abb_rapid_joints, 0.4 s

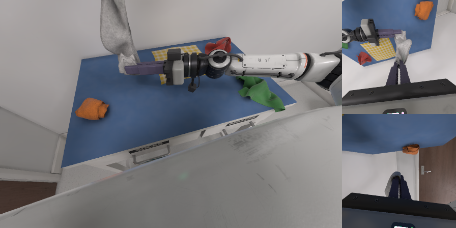R joints 73 59 -86 122 -34 5 122, 471 -2 904, 38 92 -10, -90 39 20, 4. L joints 138 13 -91 85 106 -86 61, 478 -23 1103, 56 -13 -82, 23 97 0, 7. Torso joints 184. Base. Head -19 58. Camera 135 -22 1138, 50 -17 -85, -32 -95 0
T_ROB_R: MoveAbsJ [72.8,59.0,-85.6,121.7,-34.0,4.9,122.3], vmax, fine, tool0;
T_ROB_R: g_MoveTo 4.2;
T_ROB_L: MoveAbsJ [138.3,12.6,-91.4,84.7,105.8,-85.8,61.0], vmax, fine, tool0;
T_ROB_L: g_MoveTo 7.2;
Set_torso [183.8];
Set_base [0.0,0.0,0.0];
Set_head [-18.7,58.1];

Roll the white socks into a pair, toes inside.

T_ROB_R: MoveAbsJ [74.7,59.3,-89.0,124.0,-27.7,-0.5,128.6], vmax, fine, tool0;
T_ROB_R: g_MoveTo 4.3;
T_ROB_L: MoveAbsJ [137.9,12.7,-90.8,86.2,105.3,-84.7,61.1], vmax, fine, tool0;
T_ROB_L: g_MoveTo 5.5;
Set_base [-0.1,0.0,0.0];
